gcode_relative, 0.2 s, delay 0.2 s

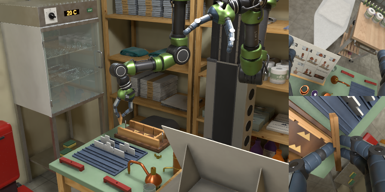R 398 -336 922, 28 -14 -95, 75 -59 30, 4, tips 0 -11 145, 12 10 146, -12 10 147. L 547 253 1410, 80 10 -59, 31 -91 28, 126, tips 0 75 145, 12 -74 147, -12 -74 147. Base. Camera 1467 817 1626, -69 -63 -36, -67 74 -2

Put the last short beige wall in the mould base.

T1 G91 G1 X-19.3 Y-3.5 Z-19.6 A1.9 B2.3 C-15.5 S0.0
T2 G91 G1 X0.3 Y0.2 Z-0.2
